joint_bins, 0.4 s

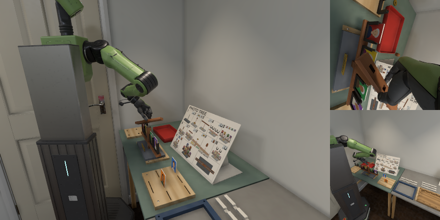R joints -53 50 142 -113 42, 71 -402 207, -72 -44 -53, 69 -53 -50, 13, tips 15 28 124, 15 67 126, 7 45 62, -10 43 55. Torso joints 844. Base. Camera -935 -564 558, 96 6 -28, 5 -100 -3

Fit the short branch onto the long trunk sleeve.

122 133 128 130 177 1 128 128 128 128 128 128 128 128 128 128 128 128 128 128 128 128
